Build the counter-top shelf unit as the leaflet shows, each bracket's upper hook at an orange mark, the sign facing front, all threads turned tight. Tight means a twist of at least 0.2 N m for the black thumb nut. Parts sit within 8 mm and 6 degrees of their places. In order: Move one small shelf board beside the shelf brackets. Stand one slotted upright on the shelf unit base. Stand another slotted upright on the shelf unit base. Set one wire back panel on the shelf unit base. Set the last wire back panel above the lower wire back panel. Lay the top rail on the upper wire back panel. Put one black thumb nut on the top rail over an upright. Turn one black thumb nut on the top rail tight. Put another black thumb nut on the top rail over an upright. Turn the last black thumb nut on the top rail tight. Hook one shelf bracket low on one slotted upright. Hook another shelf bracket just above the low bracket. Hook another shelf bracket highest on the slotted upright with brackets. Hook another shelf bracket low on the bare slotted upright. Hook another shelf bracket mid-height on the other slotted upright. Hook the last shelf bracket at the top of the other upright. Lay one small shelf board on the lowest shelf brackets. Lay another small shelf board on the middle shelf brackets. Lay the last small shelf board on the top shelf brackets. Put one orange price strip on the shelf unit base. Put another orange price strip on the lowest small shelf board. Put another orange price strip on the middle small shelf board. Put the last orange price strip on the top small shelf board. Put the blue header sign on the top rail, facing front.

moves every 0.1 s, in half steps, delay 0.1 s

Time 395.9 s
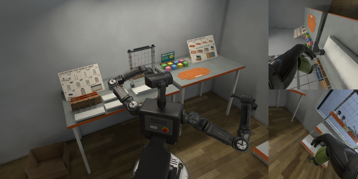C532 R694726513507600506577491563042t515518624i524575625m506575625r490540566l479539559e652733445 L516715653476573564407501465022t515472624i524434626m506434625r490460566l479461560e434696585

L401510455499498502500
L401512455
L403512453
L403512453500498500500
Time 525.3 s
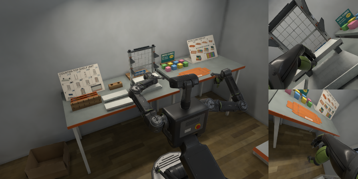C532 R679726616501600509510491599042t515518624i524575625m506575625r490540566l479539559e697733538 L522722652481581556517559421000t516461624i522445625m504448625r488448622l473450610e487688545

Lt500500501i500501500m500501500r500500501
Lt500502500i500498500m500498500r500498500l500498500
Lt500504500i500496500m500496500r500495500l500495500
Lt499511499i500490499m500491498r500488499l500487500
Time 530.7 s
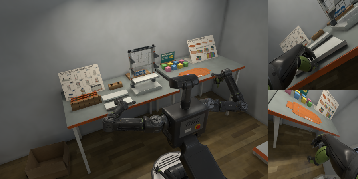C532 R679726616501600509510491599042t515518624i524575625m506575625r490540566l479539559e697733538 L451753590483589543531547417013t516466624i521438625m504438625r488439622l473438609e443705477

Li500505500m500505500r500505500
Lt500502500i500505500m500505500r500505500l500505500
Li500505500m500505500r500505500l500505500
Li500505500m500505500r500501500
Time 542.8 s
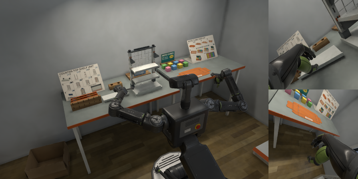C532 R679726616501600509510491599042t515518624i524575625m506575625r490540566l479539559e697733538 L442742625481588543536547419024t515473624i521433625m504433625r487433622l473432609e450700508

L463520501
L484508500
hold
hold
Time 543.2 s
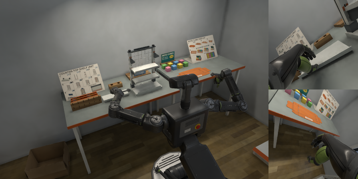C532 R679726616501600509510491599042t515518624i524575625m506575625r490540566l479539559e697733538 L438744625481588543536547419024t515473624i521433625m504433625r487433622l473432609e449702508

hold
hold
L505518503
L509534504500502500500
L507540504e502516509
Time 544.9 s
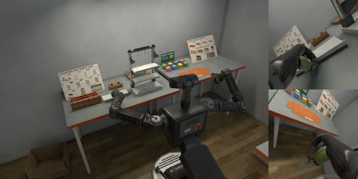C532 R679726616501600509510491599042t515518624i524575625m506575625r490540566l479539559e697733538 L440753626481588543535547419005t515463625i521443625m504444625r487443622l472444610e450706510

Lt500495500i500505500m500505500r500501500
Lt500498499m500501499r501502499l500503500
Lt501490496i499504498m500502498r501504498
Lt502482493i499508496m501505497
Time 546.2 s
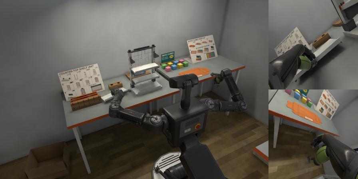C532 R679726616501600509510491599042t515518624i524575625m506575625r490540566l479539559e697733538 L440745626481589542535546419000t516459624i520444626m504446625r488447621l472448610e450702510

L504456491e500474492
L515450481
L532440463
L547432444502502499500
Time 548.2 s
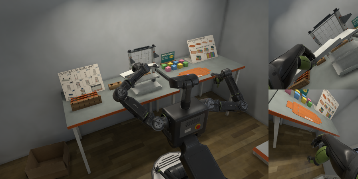C532 R679726616501600509510491599042t515518624i524575625m506575625r490540566l479539559e697733538 L501670606482586548531551420000t516459624i520444626m504446625r488446621l472448610e467661506

L564426547504502501500e574462552
L561430546506502501500e575468548
L548442537
L533458525
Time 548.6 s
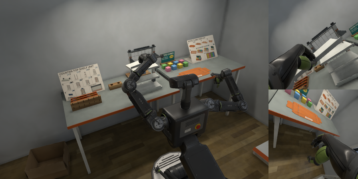C532 R679726616501600509511491599042t515518624i524575625m506575625r490540566l479539559e697733538 L515656616482585549529552420000t516459624i520444626m504446625r488446622l472448610e483655516

L515476512
L503490503
Lt499481491i500516493r500501500
hold
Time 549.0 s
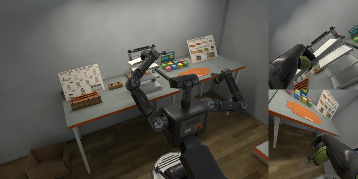C532 R679726616501600509510491599042t515518624i524575625m506575625r490540566l479539559e697733538 L517653618482585549529553420000t515459624i520444626m504446625r487446622l472448610e486654518

L499496498
R500488500e500492498 L499488498e502488500
R498472500e500474498 L499472498t500480492i499514494r500503499e502472500
R498456500e500460500 L499454498e504460501
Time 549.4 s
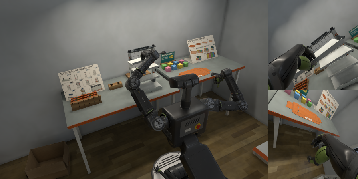C532 R679723616501600509511491599042t515518624i524575625m506575625r490540566l479539559e697730538 L517651618481585549529553420000t515460624i521445625m504446625r487445622l472448610e486651518

R499448498e501454504 L499446498e506456501
R499448498e501456504 L498448500e506456501
R499454498e500458500 L498454500e504456501
R498458500e500460498 L499456498e502458500
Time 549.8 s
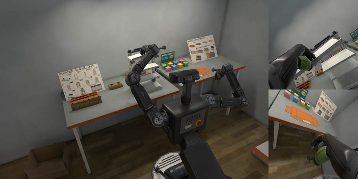C532 R679711616501600509510491599042t515518624i524575625m506575625r490540566l479539559e697721539 L517639618482585549529553420000t515460624i521445625m504446625r487446622l472448610e487642518

R498466500e499464496 L499464498e498460500
R499480498e500476494 L497480497e496470499
hold
hold
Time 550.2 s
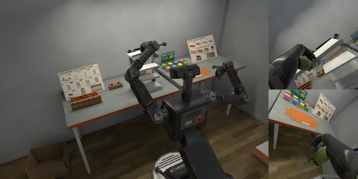C532 R679708616501600509510491599042t515518624i524575625m506575625r490540566l479539559e697715538 L517636618481585549529553420000t515460624i521445625m504446625r487446622l472448610e486636518

hold
hold
R498496500 L499494498
B499502496
B498508488
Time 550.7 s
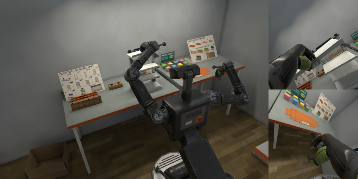C532 R679708616501600509511491599042t515518624i524575625m506575625r490540566l479539559e697715537 L517636618482585550529553420000t515460624i521445625m504446625r487446622l472448610e486636518

B497516476
B495524465
B494530454
B493536445
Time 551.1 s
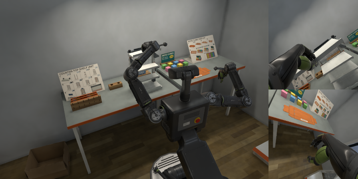C532 R683708599502600509521491597042t515518624i524575625m506575625r490540566l479539559e693715520 L522636617487585551521553418000t515460624i521445625m504446625r487446622l472448610e481636521

B493542438
B492546431
B492549426
B491551423
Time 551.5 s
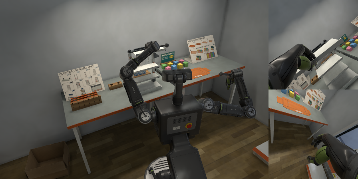C532 R686708570503600508537491592042t515518624i524575625m506575625r490540566l479539559e680715485 L531636616496585553506553415000t515460624i521445625m504446625r487446622l472448610e472636530

Lt499481492 B491552422
B491552422
B492551424
B492548427
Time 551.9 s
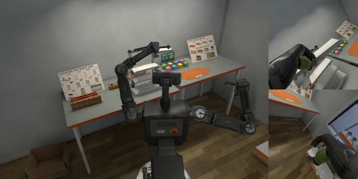C532 R682708530505600507558491581042t515518624i524575625m506575625r490540566l479539559e656716449 L542636611508585552487553416000t515460624i521445625m504446625r487446622l472448610e465636541

B493544432
B493540440
B493535448
B494528458
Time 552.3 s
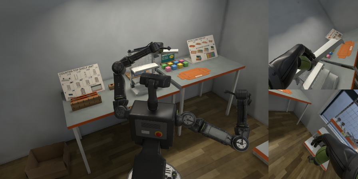C532 R670708496507600506574491567042t515518624i524575625m506575625r490540566l479539559e632716426 L550636605519585549469553421000t515460624i521445625m504446625r487446622l472448610e462636551

B496521468
B497514479
B499506490
hold
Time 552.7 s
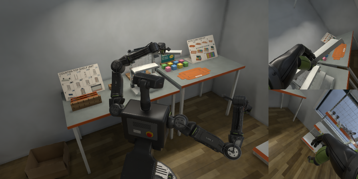C532 R665708486507600506578491562042t515518624i524575625m506575625r490540566l479539559e622716418 L553636602523585548464553423000t515460624i521445625m504446625r487446622l472448610e461636555

hold
hold
hold
hold
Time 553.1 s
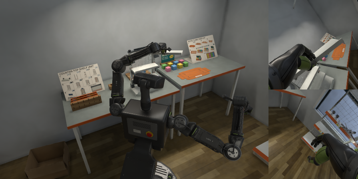C532 R666708486507600506578491562042t515518624i524575625m506575625r490540566l479539559e622715418 L554636603522585548464553423000t515460624i521445625m504446625r487446622l472448610e461636555

hold
hold
hold
Le504508507
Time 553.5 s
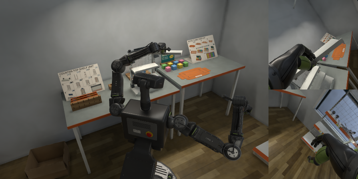C532 R666708486507600506578491562042t515518624i524575625m506575625r490540566l479539559e622715418 L553636603523585548464553423000t515460624i521445625m504446625r487446622l472448610e461636555

Le508516516
Le510520520
L497498502
hold
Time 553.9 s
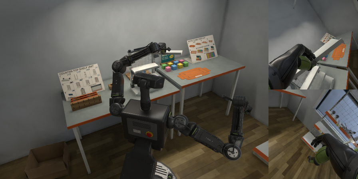C532 R666708486507600506578491562042t515518624i524575625m506575625r490540566l479539559e622715418 L553636603523585548464553423000t515460624i521445625m504446625r487446622l472448610e462639559

hold
hold
L487500513502492499500
L476506529502482499500
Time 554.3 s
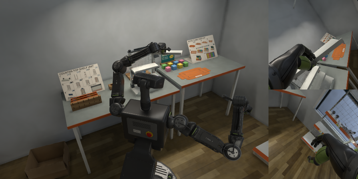C532 R666708486507600506578491562042t515518624i524575625m506575625r490540566l479539559e622715418 L553636603522585548464553423000t515460624i521445625m504446625r487446622l472448610e462639559

L464512548500474500500t499482493m501507496r501504499
L458516558500470500500
L456518562502466499500
L454516563502464499500
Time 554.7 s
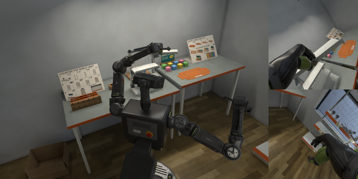C532 R666708486507600506578491562042t515518624i524575625m506575625r490540566l479539559e622715418 L545639614513585552480553418000t515460624i521445625m504447625r487447622l472448610e463641560

L454516563502464499500
L454516563503464501500
L454518563503466501500e524506501
L454516563502466499500
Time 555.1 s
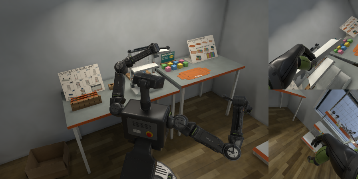C532 R666708486507600505578491562042t515518624i524575625m506575625r490540566l479539559e622716418 L536643628498584554503554416000t515460624i521445625m505447625r487447622l472448610e467643561

L455514560502466499500
L457514557503468501500
L467512546503474501500
L475506532503480501500
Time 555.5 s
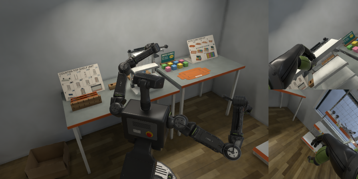C532 R666708486507600505578491562042t515518624i524575625m506575625r490540566l479539559e622716418 L526648642485584552525554420000t515460624i521445625m505447625r487447622l472448610e474646562

L486502516
hold
L494496499500500500500
hold
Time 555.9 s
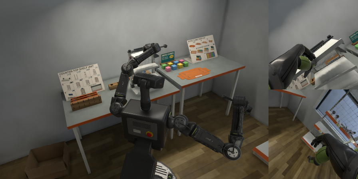C532 R666708486507600505578491562042t515518624i524575625m506575625r490540566l479539559e622716418 L524648644482584551528554421000t515460624i521445625m505447625r487447622l472448610e476647562

hold
hold
L499498498
L497502502501500502500
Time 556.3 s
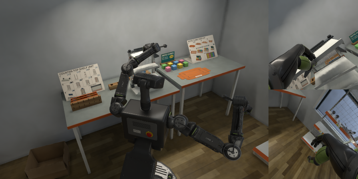C532 R666708486507600505578491562042t515518624i524575625m506575625r490540566l479539559e622716418 L524649644482584551528554421000t515460624i521445625m505447625r487447622l472448610e476647562

L495506503502502503500
L495506503
L496506505
L496506505503500501500
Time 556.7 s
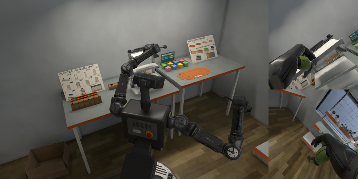C532 R666708486507600505578491562042t515518624i524575625m506575625r490540566l479539559e622716418 L524651645482584551526555421000t515460624i521445625m505447625r487447622l472448610e475648563

L495506503504502502500
L495504503
L493506504501502502500
L496506505
